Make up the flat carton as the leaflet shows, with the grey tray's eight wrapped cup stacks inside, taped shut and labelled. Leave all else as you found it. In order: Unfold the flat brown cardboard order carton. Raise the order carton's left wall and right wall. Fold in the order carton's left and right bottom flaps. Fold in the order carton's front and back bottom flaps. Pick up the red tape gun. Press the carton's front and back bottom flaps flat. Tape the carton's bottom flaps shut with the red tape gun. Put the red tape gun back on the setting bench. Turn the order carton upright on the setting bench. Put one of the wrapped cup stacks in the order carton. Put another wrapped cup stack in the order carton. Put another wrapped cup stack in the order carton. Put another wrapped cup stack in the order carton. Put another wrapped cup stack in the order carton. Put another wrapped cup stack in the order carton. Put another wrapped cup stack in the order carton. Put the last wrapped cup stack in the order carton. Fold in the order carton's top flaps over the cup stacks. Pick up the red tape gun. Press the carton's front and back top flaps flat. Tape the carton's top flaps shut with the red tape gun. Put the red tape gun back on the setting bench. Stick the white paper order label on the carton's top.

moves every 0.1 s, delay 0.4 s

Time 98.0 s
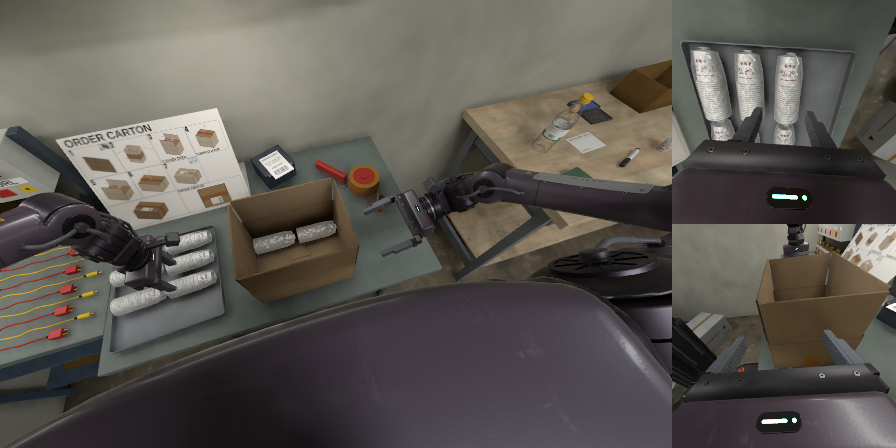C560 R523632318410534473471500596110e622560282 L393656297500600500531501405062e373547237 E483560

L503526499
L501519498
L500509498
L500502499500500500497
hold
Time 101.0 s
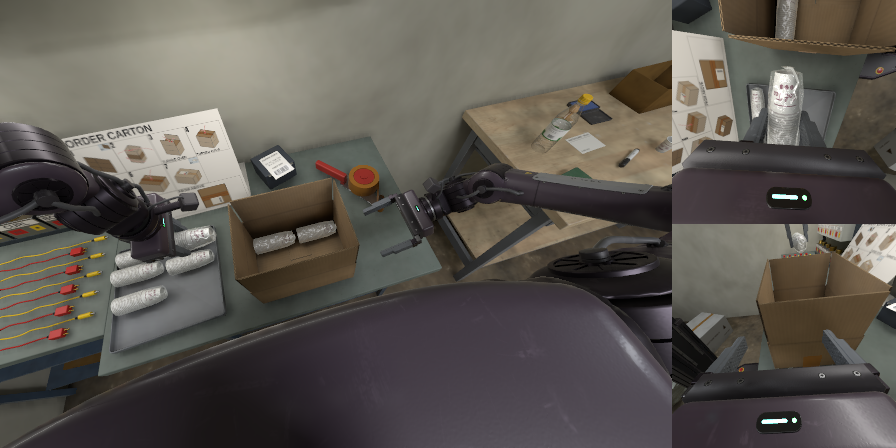C560 R523633318410534473471500596110e622560283 L423618307493597522529523407043e378532245 E483560

L557505516499501499500e546498546
L554512515
L550522513498500499500
L546531511496500498500
L542539510495500498500
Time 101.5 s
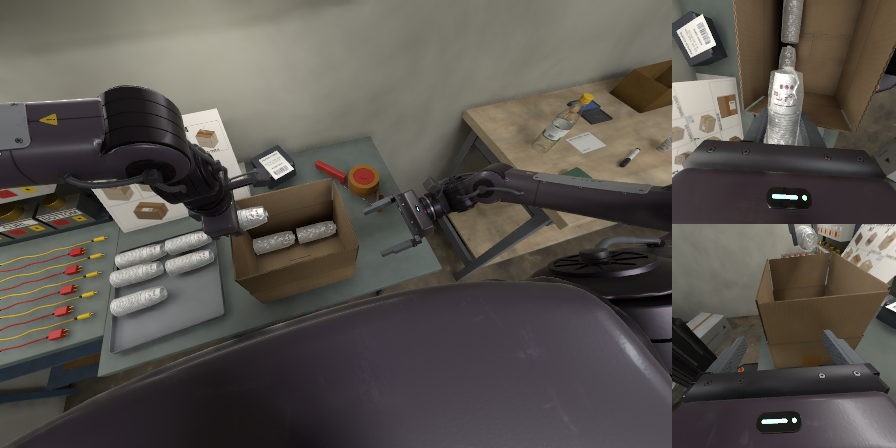C560 R523633318410534473471500596110e621560282 L454615317493597523528524407043e400522272 E483560

L537545509495500498500e541529523
L528550506494500497500
L519554503494501497500
L510556501494501498500
L504554499495500498500
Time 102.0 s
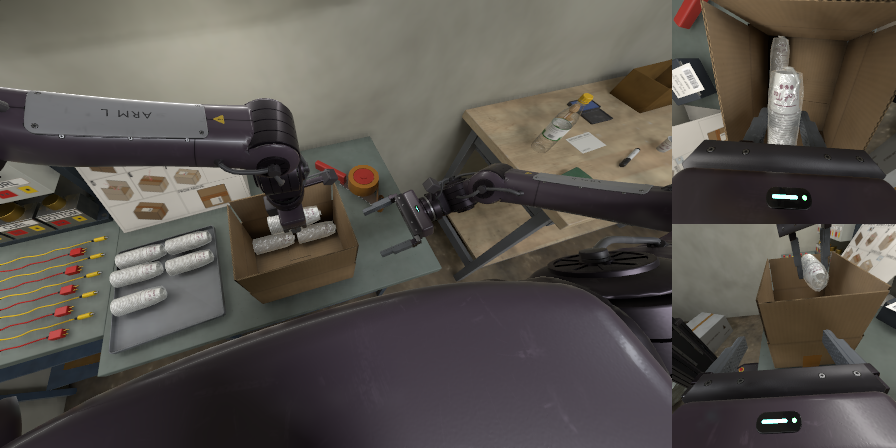C560 R523633318410534473471501596110e621560282 L480632324495599515529516406043e424534289 E483560

L501545499497500498500
L499535499499500499500
L499525499
L499518498500500500511
L499510498
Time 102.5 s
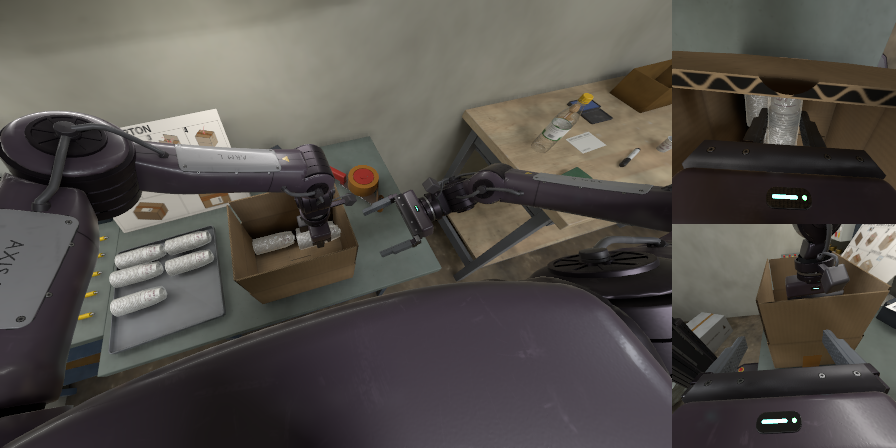C560 R523633318410534473471500596110e621560282 L488661326499600503529504404043e434554292 E483560

hold
L499500499
hold
hold
hold
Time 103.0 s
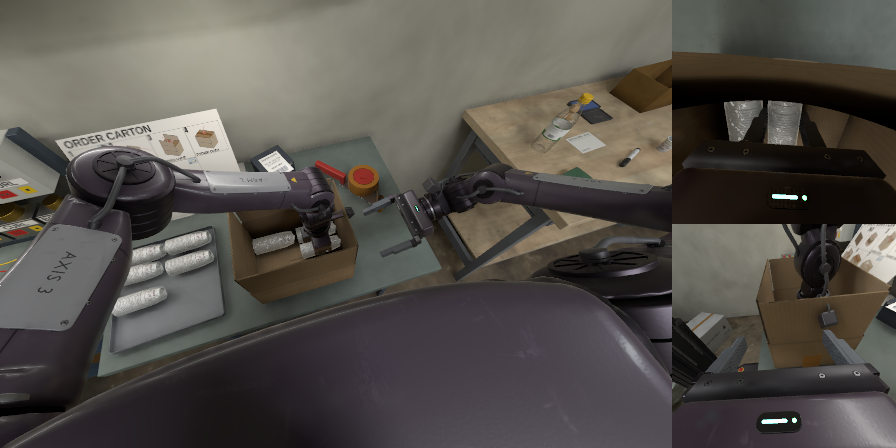C560 R523633318410534473471500596110e621560282 L488673326499600503529503404050e436561292 E483560

hold
L499499499
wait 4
L499499498
hold
L499499498
hold
hold
L498485498501500500508
L496469497503500500500
L490454497507500502500
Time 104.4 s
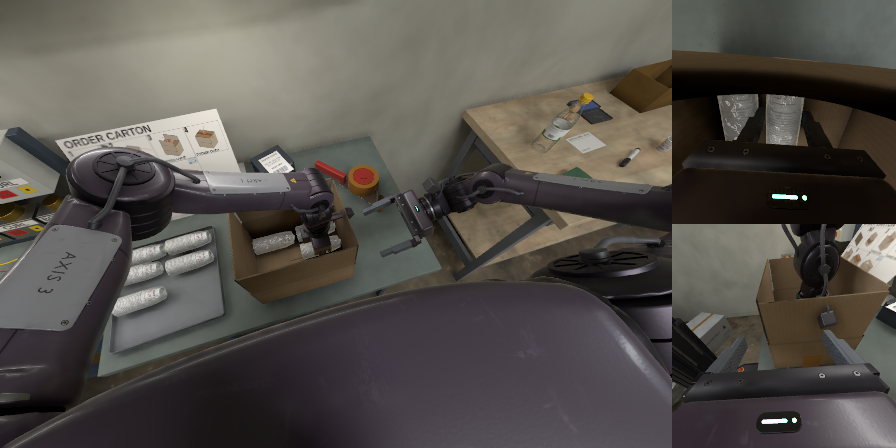C560 R523633318410534473471500596110e621560282 L488672326499600503529503404054e436561292 E483560

Re499501501 L483446496511500504500e478462497
L476445495512500504500e475458493
L471448492510500503500
L462455489506500502500
L454462487
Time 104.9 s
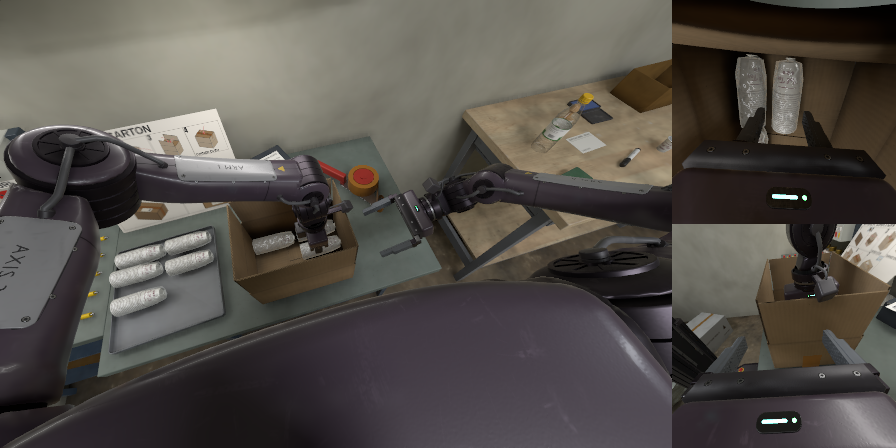C560 R523633317410534473471501596110e621560282 L484654325496599513529514405062e427548291 E483560

L451465485
L451466484e458478465
L449469483e460480460
L448474483499499501500
L446484482497498503500
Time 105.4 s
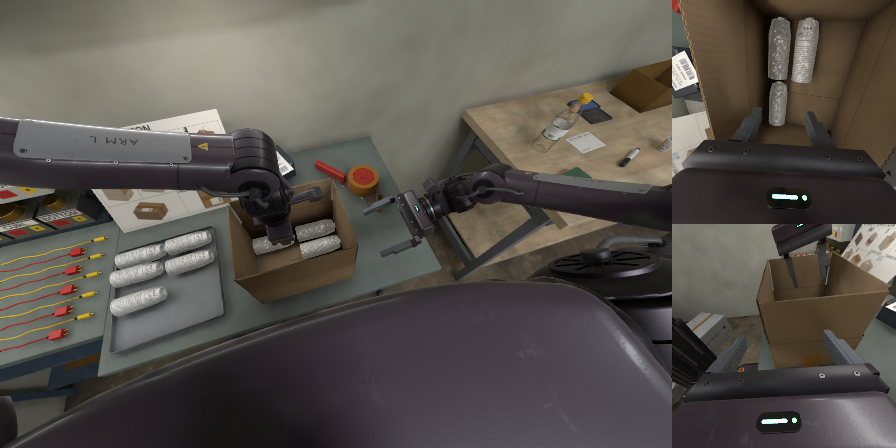C560 R523633318410534473471501596110e621560282 L463630319493597523528524407062e405531279 E483560

L443496481496498504500
L443509481495498503500e476507465
L445518481495498503500e480510469
L447525481495498502500e482515471
L449529481494499501500
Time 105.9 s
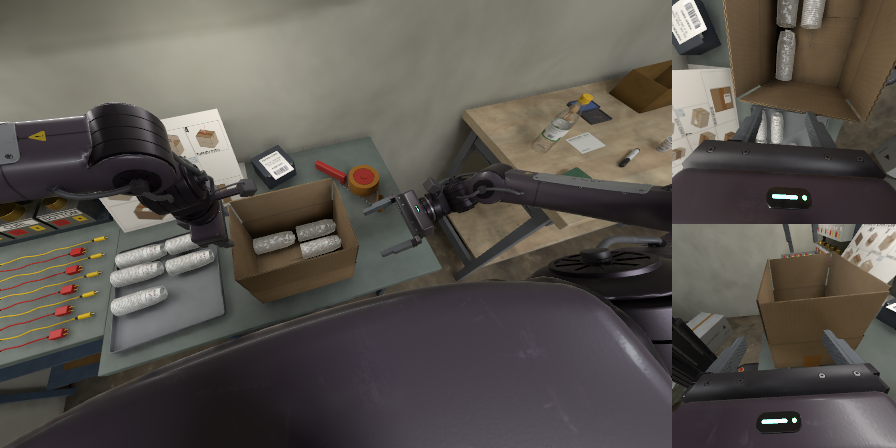C560 R523633318410534473471500596110e621560282 L434619310490598520529522407062e385526256 E483560

L450531480494499500500
L450532481495499500500e488522474
L450532481495499500500e490525476
L450531481495499501500e493524481
L450531481495499501500e496520487
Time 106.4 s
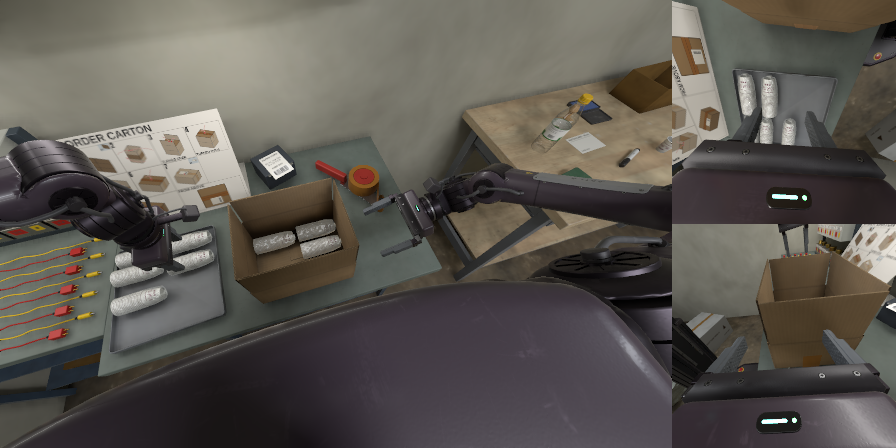C560 R523633318410534473471500596110e622560282 L405633300487599509531512406062e375534239 E483560

L452531482495499500500e497518491
L459525485496499500500e499513496
L469519488497499501500e499510499
L484510493e499507501
Re499502501 L496502497e500503501
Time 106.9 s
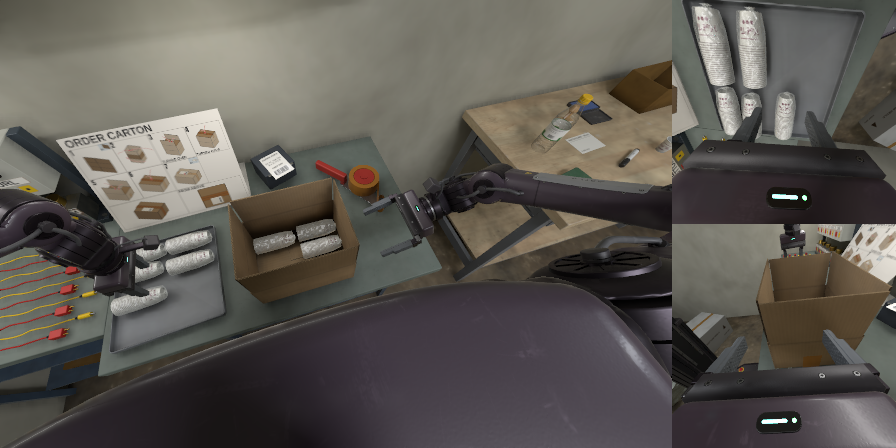C560 R523633318410534473471500596110e622560282 L378651291488599498533503406062e372547228 E483560

L501498499500500500500
L501499499
hold
hold
hold
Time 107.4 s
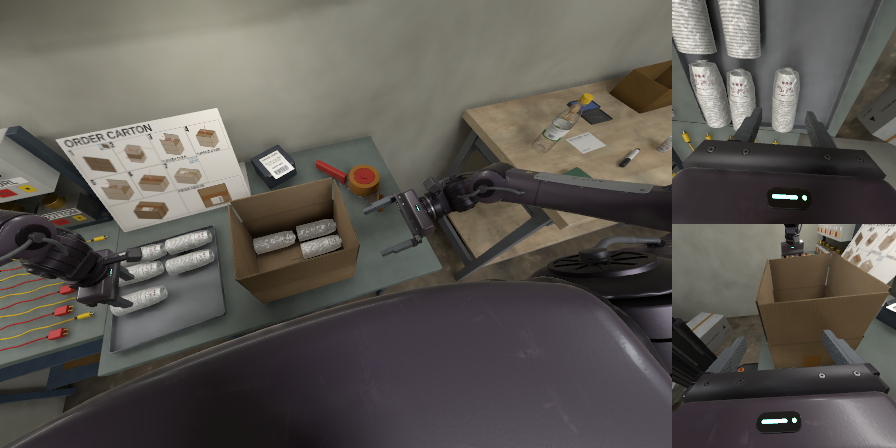C560 R523633318410534473471500596110e622560282 L369657287487599495534500406062e372549227 E483560

L501499500
L502499500
hold
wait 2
L501511499500498500500
L503523500500497500500
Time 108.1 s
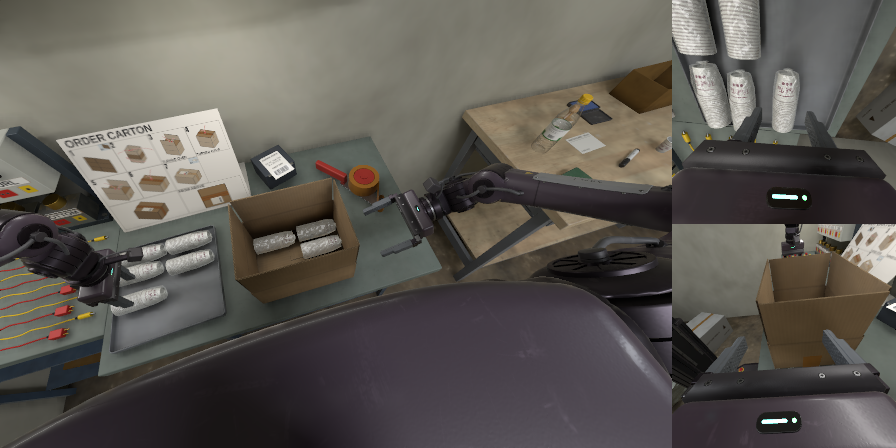C560 R523633318410534473471500596110e622560282 L369657288487599495534500406062e372549228 E483560

L503529500500498500500
L501528500500499501497
L501524499
L501518499
L500509499
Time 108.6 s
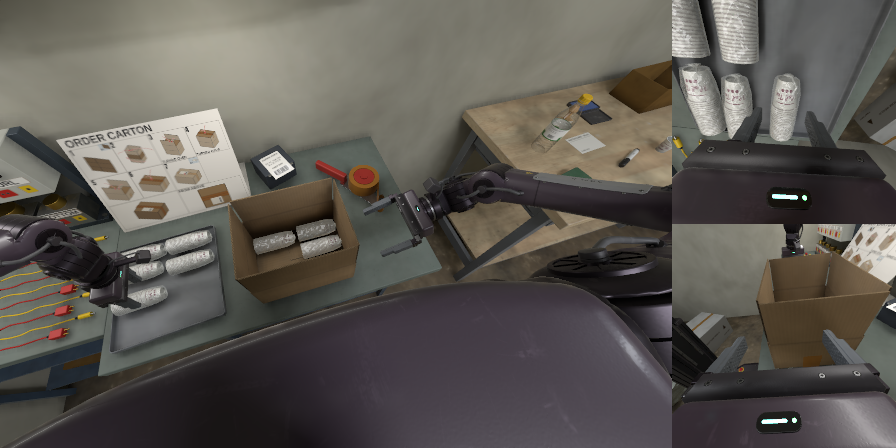C560 R523633318410534473471500596110e622560282 L370665288487599494536499407062e373552232 E483560

L500502499
L501499499501500500497
hold
L500499499500500500497
hold
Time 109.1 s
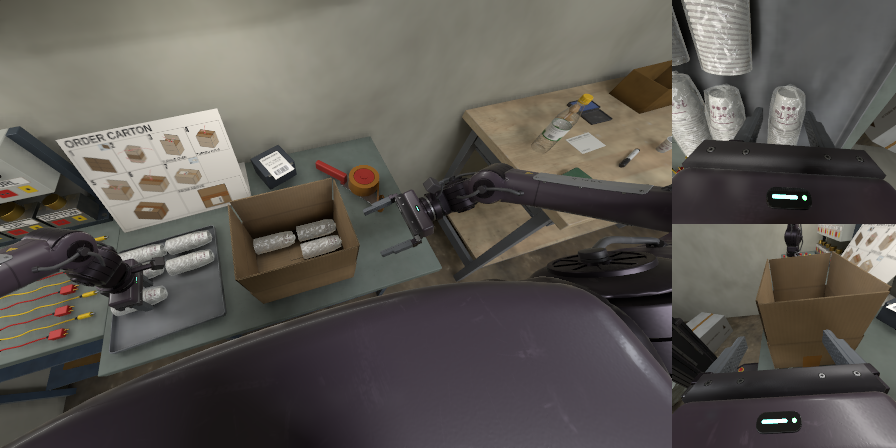C560 R523633318410534473471500596110e622560282 L370673288487599494537500407059e374556236 E483560

L500500499500500500497
hold
L501499499500500500497
hold
L500499499500500500497
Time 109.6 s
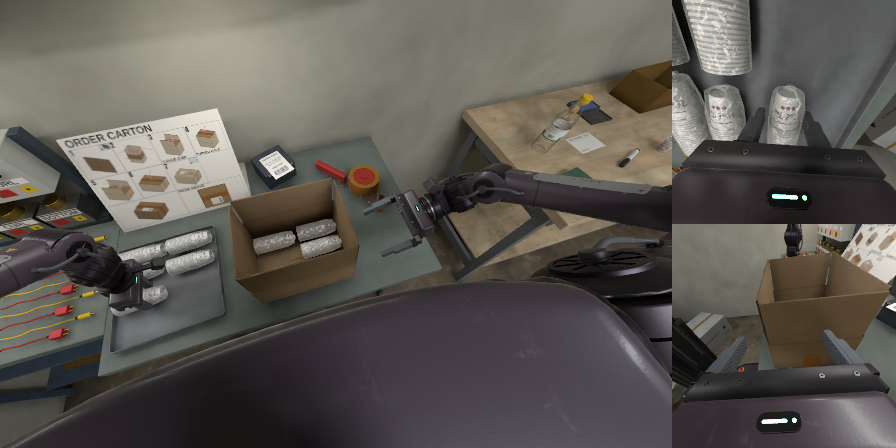C560 R523633318410534473471500596110e622560282 L370673288487599495537500407050e373556235 E483560

hold
L500498499
L501487499500500500497
L502474500
L506463501501500500500
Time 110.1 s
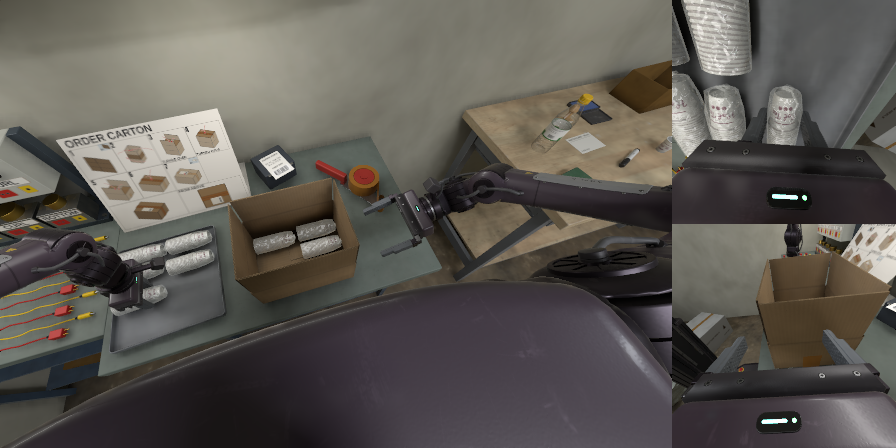C560 R523633318410534473471500596110e622560282 L370673288487599494537500407045e373556235 E483560

L512456502501500500497e497485489
L525455507503500501500e499485495
L539458513505501502500
L547460515505502502500
L549461516505502502500
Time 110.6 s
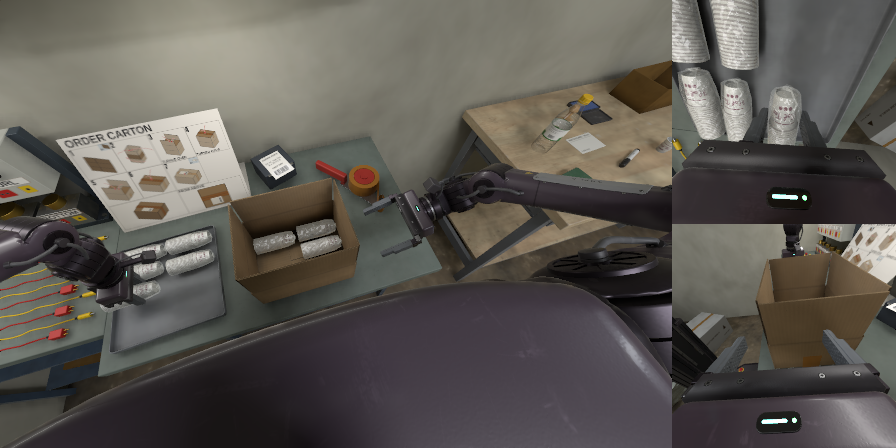C560 R523633318410534473471500596110e622560282 L373658289487599496537501407043e372551229 E483560

L549461517506501502500e505485523
L550461516506501502500e509472530
L550461515506502502500e514463534
L549461515506502502500e520461536
L551466516505501501500e528458540
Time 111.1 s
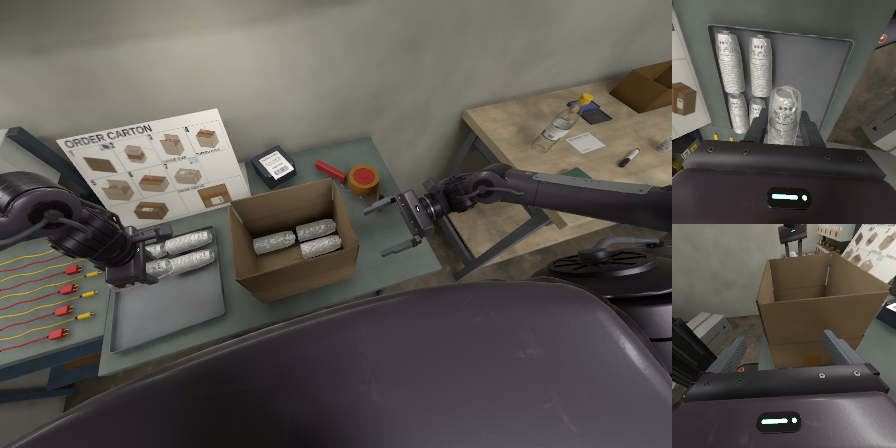C560 R523633318410534473471500596110e622560282 L397636297483598507534512407043e373544234 E483560

L553474517504501501500e537457543
L555483518e544464545
L558491518501501500500e550473545
L560497519501502500500e551485543
L560500519500502500500e550497540
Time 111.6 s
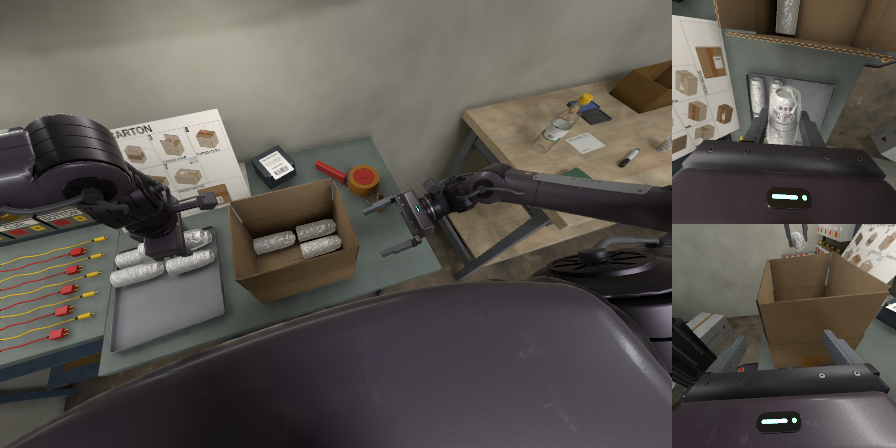C560 R523633318410534473471500596110e622560282 L425617307479596517531523408043e386522254 E483560

L555507516499502499500e546506535
L545516513498501498500
L525536506496501498500
L506555500494501498500
L496564497492500497500
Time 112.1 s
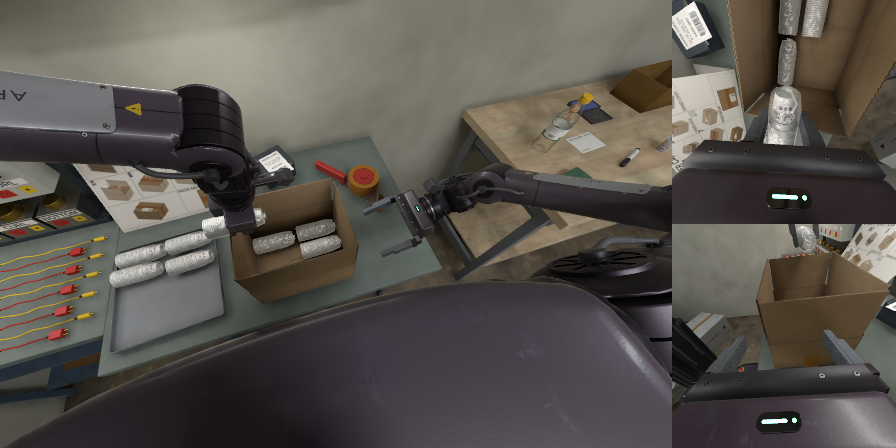C560 R523633318410534473471500596110e621560282 L457616318479596518528523407043e413515277 E483560

L494564496492500497500
L494561495493500497500
L494557495494500498500
L496548496
L498538497499500499500
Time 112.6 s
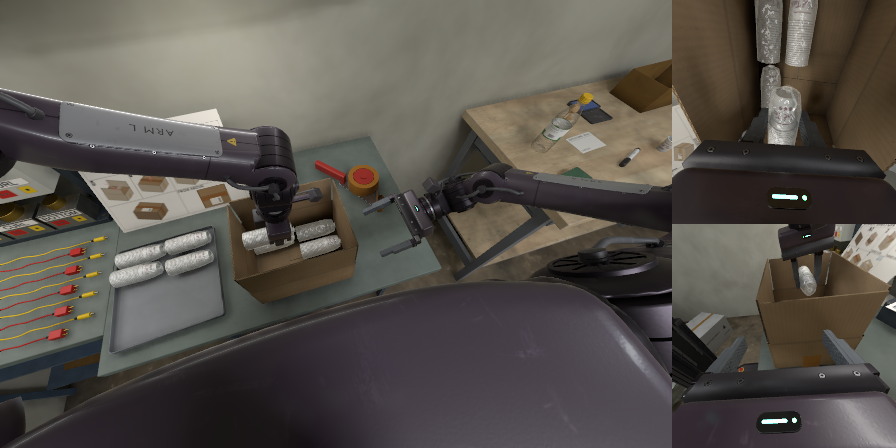C560 R523633318410534473471501596110e621560282 L463641319483598507529511405043e420529286 E483560

L499527498e501528500
L499519498500500500511e499524498
L499510499e499515498
hold
L499500499
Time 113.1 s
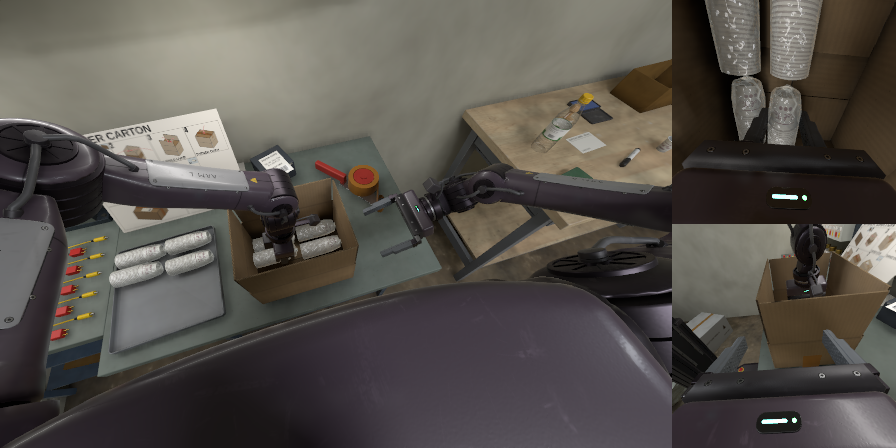C560 R523633318410534473471500596110e621560282 L461669318486599499529503404043e422553290 E483560

hold
hold
hold
hold
hold
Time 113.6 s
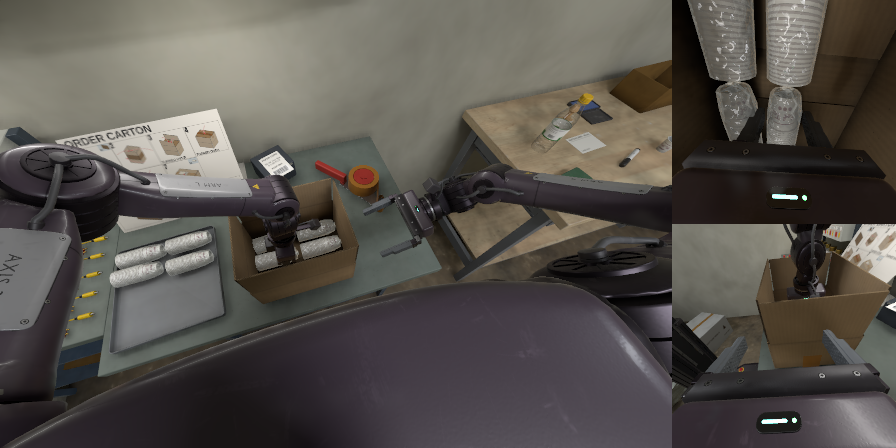C560 R523633318410534473471500596110e621560282 L461673318485599499529503404054e422557289 E483560

hold
hold
L499499498
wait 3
L501483499501500500508
L502465499503500501500
L500449500509500502500
L497439500513500504500e487460494
L491435499512500504500e488456491
L485436497509500503500e482458485
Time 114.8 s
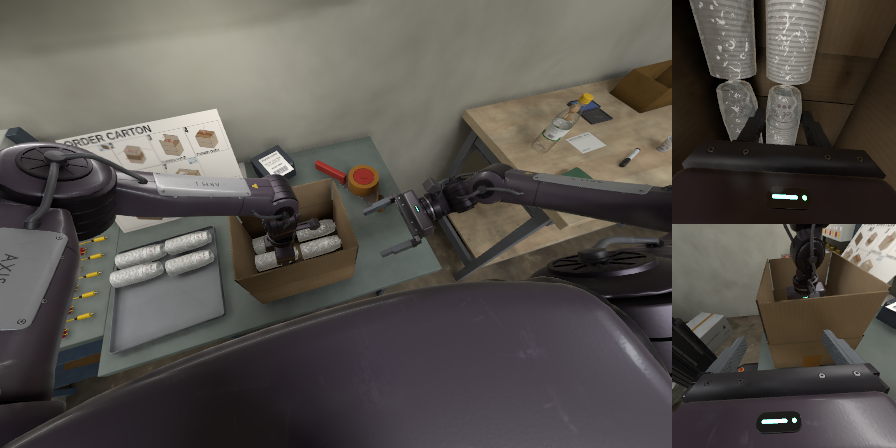C560 R523633318410534473471501596110e621560282 L462667318485599500529504404054e420552289 E483560

L478438495e480453478
L471445493e476454471
L460459494499500498500e467470465
L451476497499501497500
L443493500499502496500
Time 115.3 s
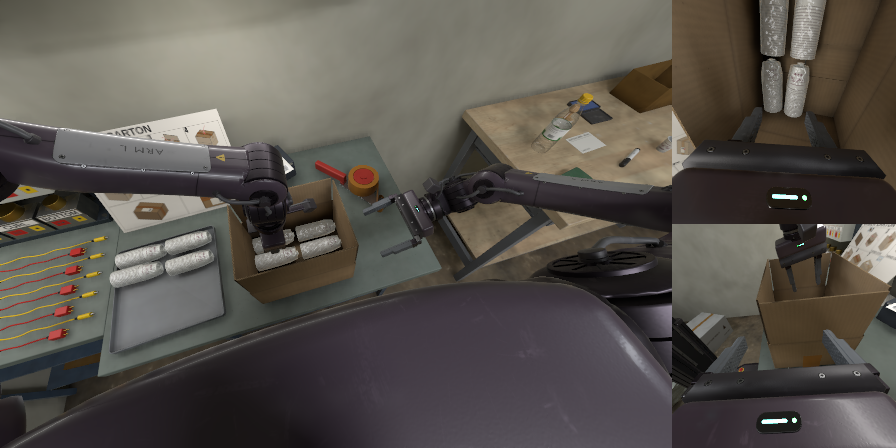C560 R523633318410534473471500596110e621560282 L457634318480596519528524407062e410528281 E483560

L439506502498501495500
L443520501498501495500
L448532498497501496500
L453540497497501497500e478537480
L455545496497501497500e483539485
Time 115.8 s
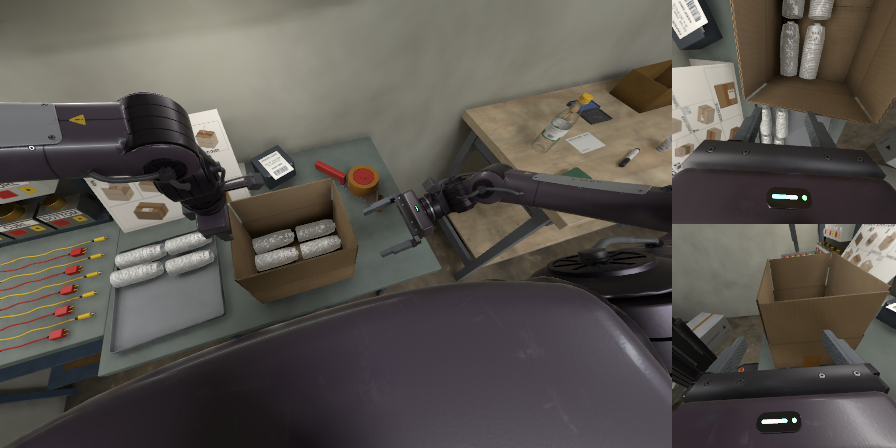C560 R523633318410534473471500596110e621560282 L432620317485597518527521406062e388523259 E483560

L455548494496501497500e488535488
L456546495496501497500e494530495
L463540495497501497500e499521501
L473530497498501497500
L486515498
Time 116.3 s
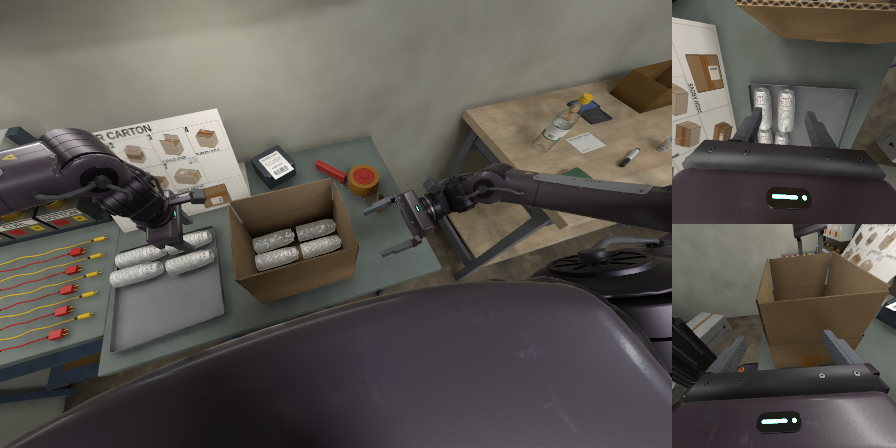C560 R523633318410534473471500596110e622560282 L405640316493599512527513405062e378540248 E483560

hold
hold
hold
hold
hold
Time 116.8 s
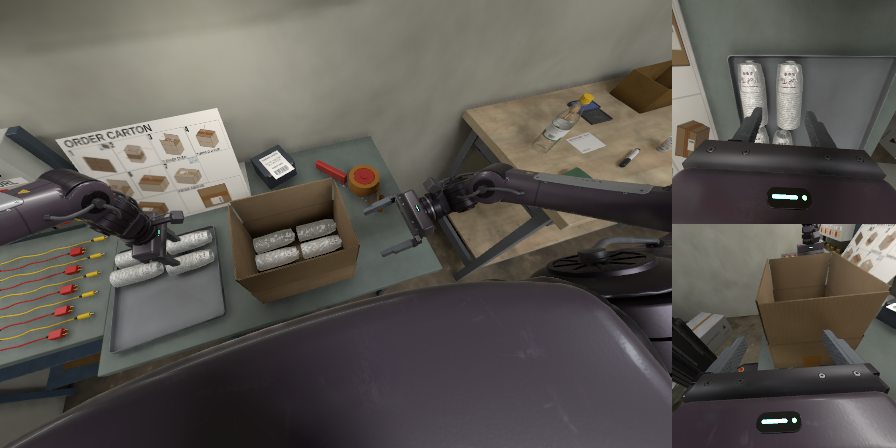C560 R524632318410534473471501596110e622560282 L390656314499600507526507404062e377547248 E483560

L500500500
hold
hold
L501499499
hold
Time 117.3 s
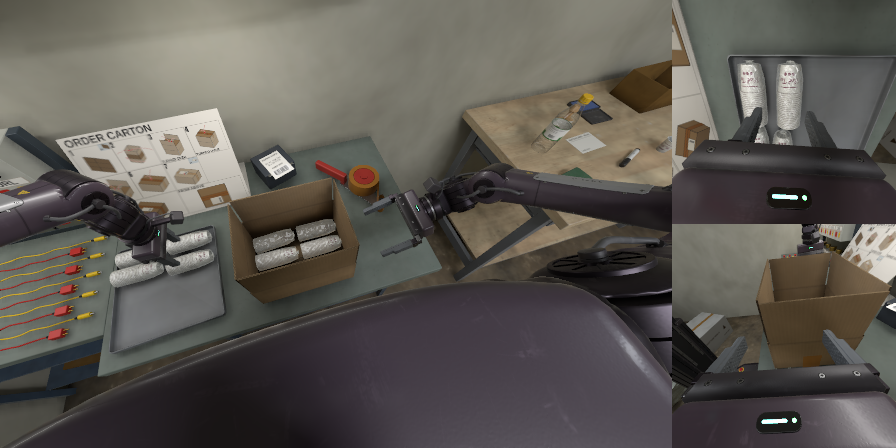C560 R523633318410534473471500596110e622560282 L390656315498600507526507404062e377547248 E483560

hold
L502512498500496500500
L504524497500492500500
L504529498500494500500
L502528499500497500497e505520508
L500524499e505519507
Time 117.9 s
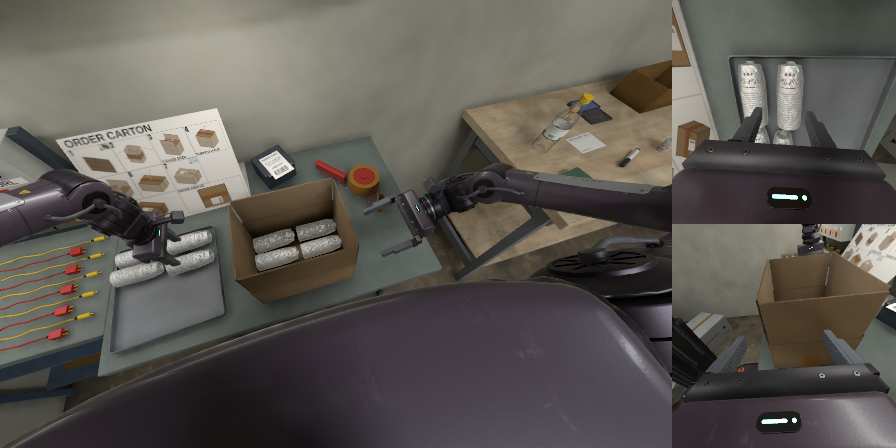C560 R523633318410534473471500596110e622560282 L391658315498600507529507404062e378548249 E483560

L500518498
L500509499
L500502498500500500497
L500499499
L500499499500500500497
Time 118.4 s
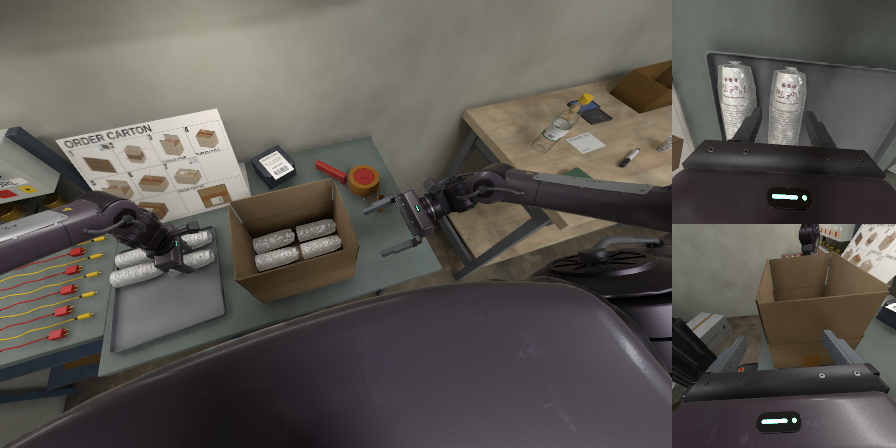C560 R523633318410534473471500596110e622560282 L392673314498600506535507406059e380557252 E483560

hold
L500499499501500500497
hold
L500500499500500500497
L500500499
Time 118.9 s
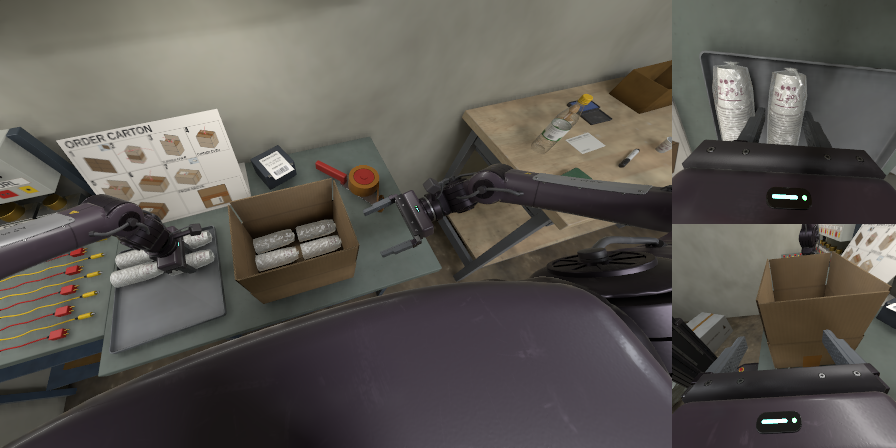C560 R523633318410534473471500596110e622560282 L392674314498600506535507406053e380558253 E483560

L500500499500500500497
hold
hold
L501487499500500500497
L502474499
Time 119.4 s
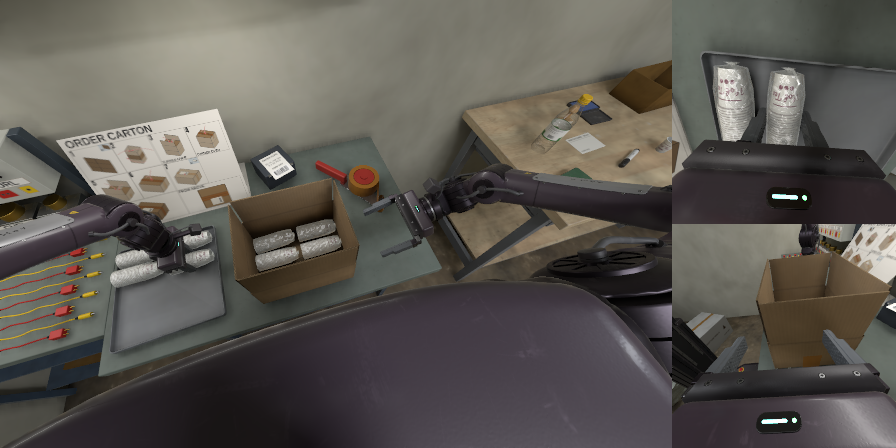C560 R523633318410534473471500596110e622560282 L392674314498600507535507406047e380558253 E483560

L504462499
L507454499501500501497
L516448499503500501500
L524446498504501501500e496479489
L529445498505502502500e498478492
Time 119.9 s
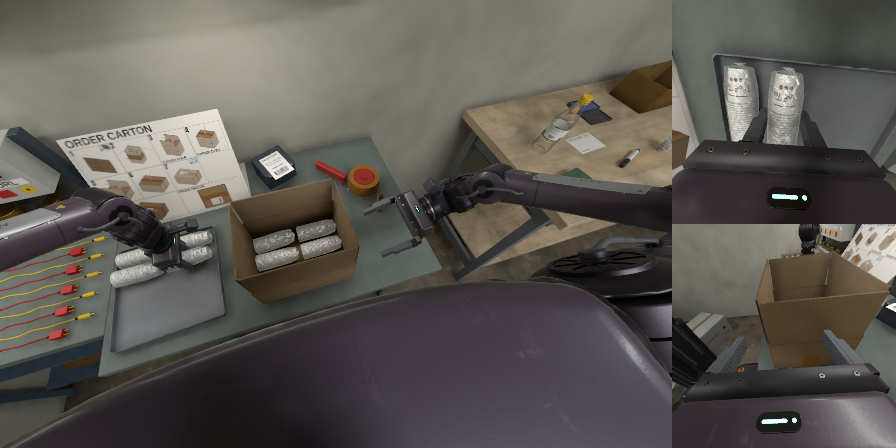C560 R523633318410534473471500596110e622560282 L393664314498600507535507406044e378553249 E483560

L531445498506502502500
L532447498506501502500
L534450498505501502500
L540461500504502501500e510476516
L547472503503502501500e517471528
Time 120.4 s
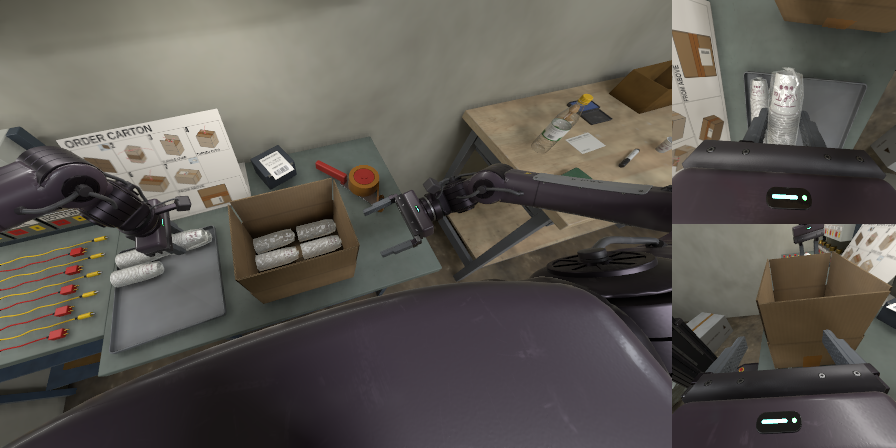C560 R523633318410534473471501596110e622560282 L406634314495599516532517407043e375542242 E483560

L554484505e526470539
L560494507e532478546
L562499508500501500500e537487548
L563501507e543484545
L560505505498501499500e548489542
